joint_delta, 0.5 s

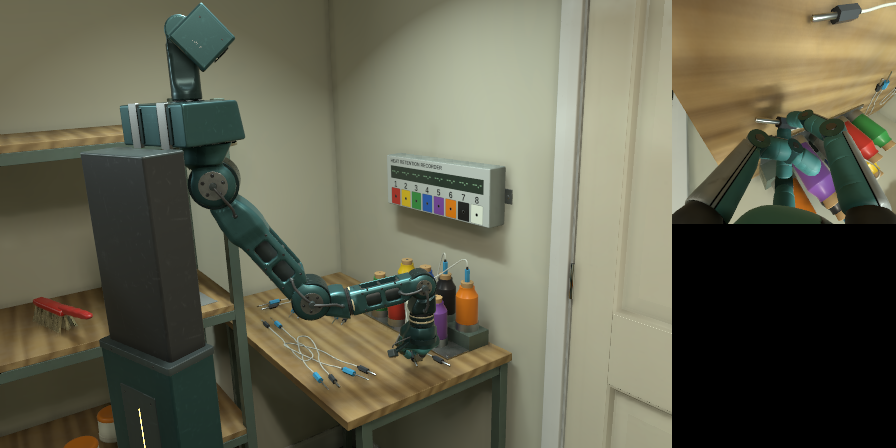R joints 46 28 71 -4 -99 -91, 452 -271 43, 42 41 -81, 58 57 58, 20, tips 0 29 106, 11 6 153, -11 6 152. Torso joints 716. Base. Camera -727 -948 755, 77 59 -25, 60 -80 -5

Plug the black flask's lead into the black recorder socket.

R496561381510572185485t500500500i482490489m519489488 B500500500
